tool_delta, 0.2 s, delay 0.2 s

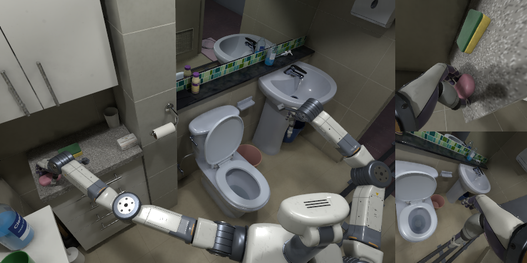R 467 792 805, 0 100 0, 23 0 97, 96, tips 15 -12 123, 21 106 124, 4 106 125, -13 107 122, -28 104 102. L -607 971 603, -40 88 -27, 59 2 -81, 54, tips 15 -11 125, 21 -80 126, 4 -80 125, -12 -79 122, -27 -80 109. Camera 988, 4 72 69, 100 -5 0

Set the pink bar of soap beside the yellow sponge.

R500500500 L500500500500500500482t501485498i500508499m500505499r500504500l500503500
